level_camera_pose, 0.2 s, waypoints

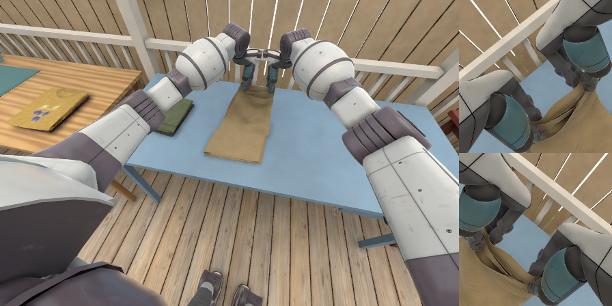R 202 517 756, -5 99 -15, 1 15 99, 0, tips 20 41 152, 30 56 153, 7 58 153. L 86 518 777, -2 99 -16, -41 -15 -90, 0, tips 22 -40 153, 30 -60 154, 4 -58 153. Base. Head 22 55. Camera 1508, 0 82 57, 100 0 0
R551629439495599485501515599000t500500500i500500500m500500500 L521630444498599484459485410000t500500500i500500500m500500500 B500500500 E500500

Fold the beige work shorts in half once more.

R549626430494599488501512599000t506532487i498481490m500492495 L519626435500599487459488409000t504463485i498523488m503509494
